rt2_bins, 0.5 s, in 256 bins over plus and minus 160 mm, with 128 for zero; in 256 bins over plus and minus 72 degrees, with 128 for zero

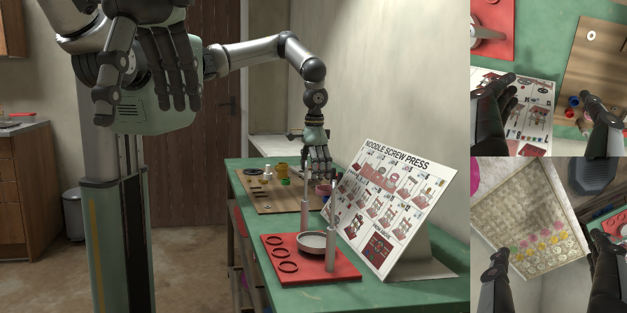R 376 -546 440, 0 0 -100, 0 100 0, 126, tips 0 -75 145, 23 74 147, 0 74 147, -23 74 147. L 472 228 171, 0 0 -100, -54 84 0, 104, tips 0 61 145, 23 -60 147, 0 -60 147, -23 -60 147. Base. Camera 599 -892 469, -32 92 -22, 94 33 -1

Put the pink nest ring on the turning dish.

0 128 128 128 128 128 128 0 128 128 128 128 128 128 128 128 128 128 128 128 137 227 96 128 128 92 44 128 128 128 128 128 128 128 128 128 128 128 128 128 128 128
